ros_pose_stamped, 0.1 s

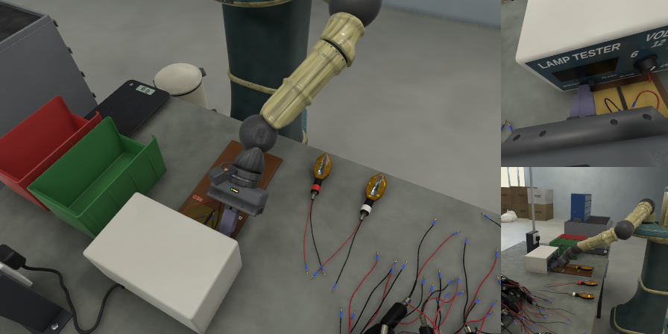R 630 277 35, 74 1 -67, 1 -100 -1, 0. Camera 855 501 663, -52 -33 -79, -49 87 -5
pose: {position: {x: 0.6297, y: 0.2767, z: 0.0348}, orientation: {x: -0.914, y: -0.001, z: -0.406, w: 0.005}}
gripper: {position: 0.0000}

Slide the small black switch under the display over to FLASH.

pose: {position: {x: 0.6299, y: 0.2682, z: 0.0356}, orientation: {x: -0.914, y: -0.001, z: -0.406, w: 0.005}}
